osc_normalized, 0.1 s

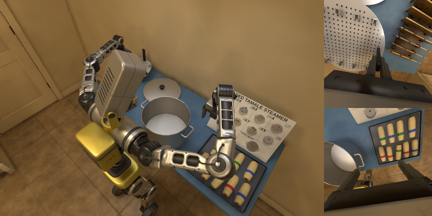R 377 -338 353, 0 0 -100, 0 -100 0, 110. L 509 533 186, -2 1 -100, -100 0 2, 12. Base. Camera -181 -513 1109, 47 43 -77, 66 -75 -2

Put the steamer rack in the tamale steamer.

[0.000, 0.000, 0.000, 0.000, 0.000, 0.000, -1.00, -0.045, -0.094, 0.106, -0.003, -0.005, 0.001, 1.00, 0.000, 0.000, 0.000]
